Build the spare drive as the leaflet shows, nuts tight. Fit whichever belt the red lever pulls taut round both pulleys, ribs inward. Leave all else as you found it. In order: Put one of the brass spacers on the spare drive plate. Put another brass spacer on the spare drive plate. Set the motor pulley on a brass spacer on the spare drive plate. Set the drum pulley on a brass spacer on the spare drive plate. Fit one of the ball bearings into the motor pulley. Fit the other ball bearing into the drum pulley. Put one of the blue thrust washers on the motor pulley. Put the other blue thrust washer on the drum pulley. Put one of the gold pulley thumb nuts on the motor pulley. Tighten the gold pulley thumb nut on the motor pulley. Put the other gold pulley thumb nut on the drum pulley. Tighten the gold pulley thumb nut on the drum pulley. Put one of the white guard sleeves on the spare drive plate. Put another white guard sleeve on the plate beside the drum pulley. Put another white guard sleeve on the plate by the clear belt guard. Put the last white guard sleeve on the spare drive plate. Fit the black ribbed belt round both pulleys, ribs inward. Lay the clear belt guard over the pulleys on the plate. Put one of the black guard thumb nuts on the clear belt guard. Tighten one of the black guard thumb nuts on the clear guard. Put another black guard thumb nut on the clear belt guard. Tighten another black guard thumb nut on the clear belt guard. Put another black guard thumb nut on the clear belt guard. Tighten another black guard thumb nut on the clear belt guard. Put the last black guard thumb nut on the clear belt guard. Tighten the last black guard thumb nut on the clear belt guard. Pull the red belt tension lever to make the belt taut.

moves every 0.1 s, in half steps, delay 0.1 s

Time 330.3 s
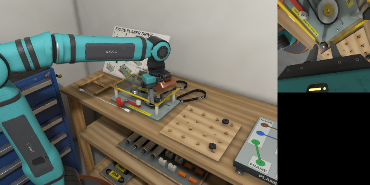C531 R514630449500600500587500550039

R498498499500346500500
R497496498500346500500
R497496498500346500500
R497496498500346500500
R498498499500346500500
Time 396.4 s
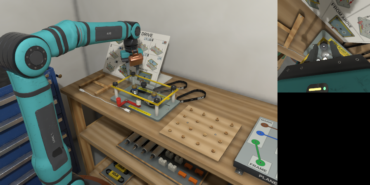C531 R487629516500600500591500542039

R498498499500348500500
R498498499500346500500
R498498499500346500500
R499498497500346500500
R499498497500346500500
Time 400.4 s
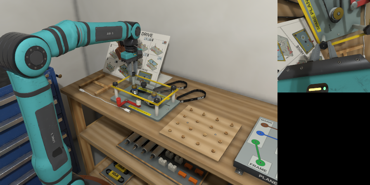C531 R487630516500600500420500440026

R498498496500652500500
R498498496500652500500
R497498498501654498500
R498498499500654500500
R498498499500654500500
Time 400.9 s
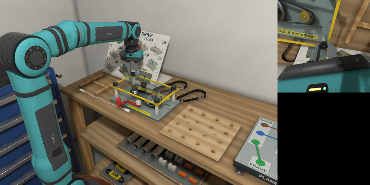C531 R487630516500600500407500537025

R498498499500654500500
R498498499498654499500
R497498498500654500500
R497498498500654500500
R497498498500654500500
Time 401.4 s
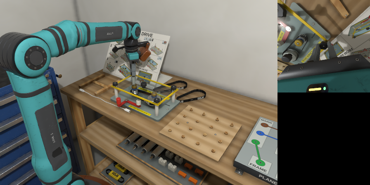C531 R487630516500600500495500600025

R497498498500652500500
R497498498500652500500
R497498498499652502500
R498498499499654502500
R498498499499654502500
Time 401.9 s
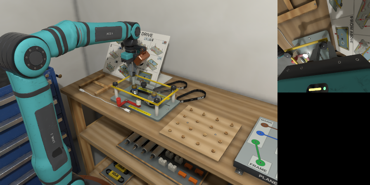C531 R487630516501600500583499556025

R498498499500652500500
R498498499500620500500
R498498499502576501500
hold
hold
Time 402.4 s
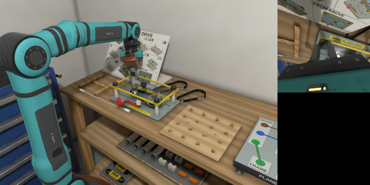C531 R487630516501600500598499480025

hold
hold
R498498499500496500514
R498498499500486500500
R498498499500448500500
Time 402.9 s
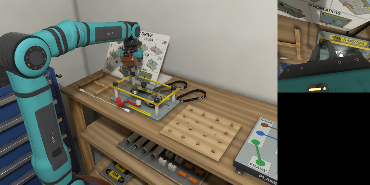C531 R487630516500600500597499476039

R498498499500406500500
R498498499500370500500
R498498499500354500500
R499498497500348500500
R499498497500348500500
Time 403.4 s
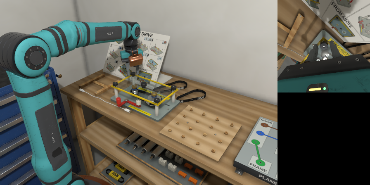C531 R487630516500600500591500542039

R499498497500348500500
R498498499500348500500
R498498499500346500500
R498498499500346500500
R499498497500346500500
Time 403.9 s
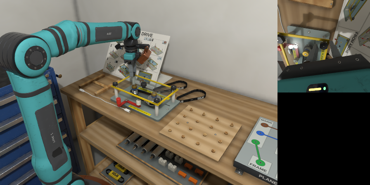C531 R487630516500600500511500599039

R499498497500346500500
R499498497500346500500
R498498499500346500500
R498496499500348500500
R498496499500348500500
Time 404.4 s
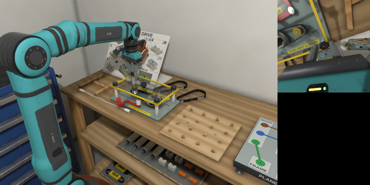C531 R487630516500600500427500568039

R498496499500348500500
R499498497500346500500
R499498497500346500500
R499498497500346500500
R498498499499348502500
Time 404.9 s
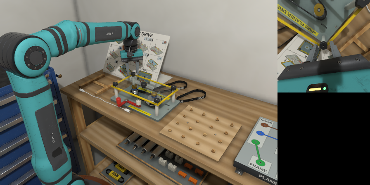C531 R487630516501600500407501463039

R498498499499348502500
R500498500499348502500
R500498500500346500500
R499498497500346500500
R498498499500346500500
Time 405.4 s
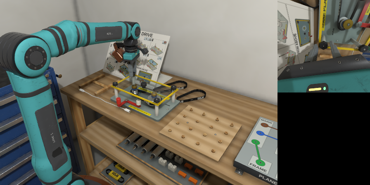C531 R487630516500600500484500401039

R499498497500348500500
R498498499500380500500
R498498499500424500500
hold
hold
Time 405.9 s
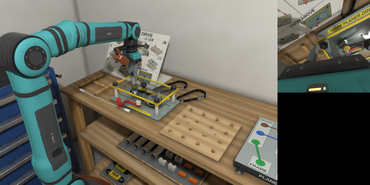C531 R487630516500600500559500420039

hold
hold
R499498497500504500461
R499498497500514500500
R499498497500552500500
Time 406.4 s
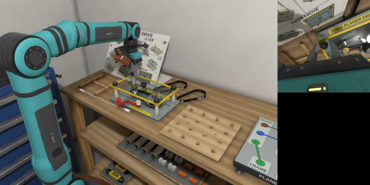C531 R487630516500600500563500422027

R498498499500596500500
R498498499500630500500
R498498499500646500500
R498498499500652500500
R498498499500652500500
